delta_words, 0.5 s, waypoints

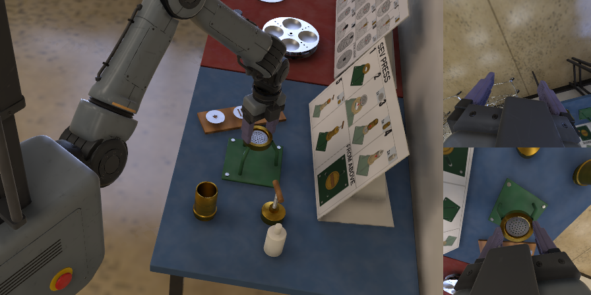R 195 1157 1149, 0 100 0, -84 0 -55, 65. L -583 953 859, 0 100 0, 65 0 76, 94. Base. Camera 1277, 6 73 68, 100 -9 0

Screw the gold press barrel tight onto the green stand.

R right 1 up 13 tipaway 0 L right 0 B500500500
